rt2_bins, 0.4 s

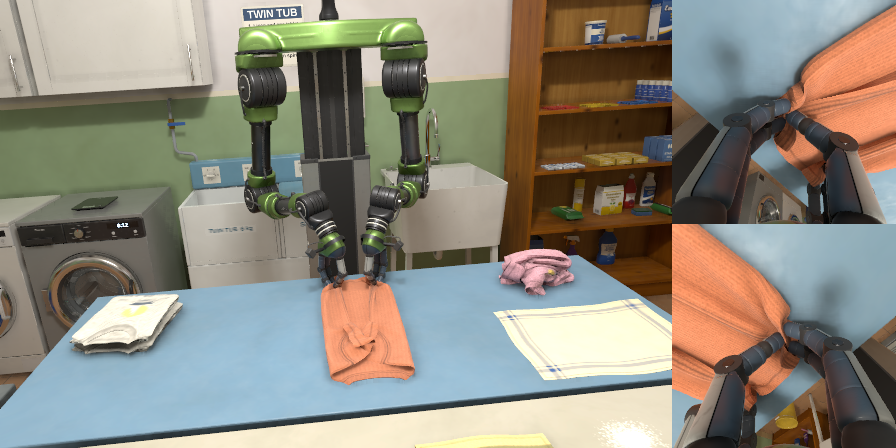R 353 -51 870, 0 0 -100, -77 -64 0, 0, tips 0 -8 146, 12 7 147, -12 11 146. L 353 71 870, 0 0 -100, 79 -61 0, 0, tips 0 10 145, 12 -1 147, -12 -3 146. Base. Camera 1620 -101 1458, -95 5 -31, 7 100 -6

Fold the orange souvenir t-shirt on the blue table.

0 135 127 148 128 129 127 255 128 128 128 128 128 128 128 128 128 135 129 147 128 128 129 255 128 127 127 128 129 127 128 129 127 128 128 128
